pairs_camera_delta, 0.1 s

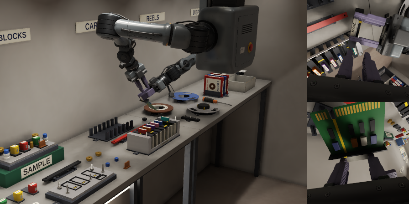R -56 -29 2187, -77 59 -23, 37 12 -92, 43. L -46 -72 2117, 41 76 50, 75 -60 29, 24. Base. Camera 1626, 1 -96 -28

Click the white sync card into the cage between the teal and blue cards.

R: position x=+20 y=-15 z=-34 rotation rx=+1.1 ry=-8.9 rz=+8.3 grip=-10 | L: position x=+0 y=+1 z=+0 rotation rx=-0.1 ry=+0.0 rz=+0.0
